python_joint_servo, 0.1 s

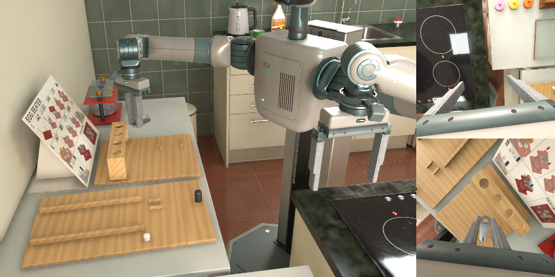R joints 89 54 -76 117 -85 102 51, 529 -286 159, 1 0 -100, 22 -98 0, 30. L joints 131 80 -104 119 109 -110 106, 413 475 263, 0 0 -100, 91 -42 0, 128. Torso joints 673. Base. Camera 1086 889 743, -53 -72 -46, -80 60 -1
right.servo_j([1.559, 0.939, -1.319, 2.040, -1.475, 1.784, 0.892])
right.gripper.move(0.030)
left.servo_j([2.282, 1.403, -1.808, 2.075, 1.907, -1.914, 1.855])
left.gripper.move(0.128)
torso.move(0.673)
base.move(0.000, 0.000, 0.000)

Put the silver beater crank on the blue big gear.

right.servo_j([1.560, 1.073, -1.290, 2.029, -1.463, 1.819, 0.628])
right.gripper.move(0.000)
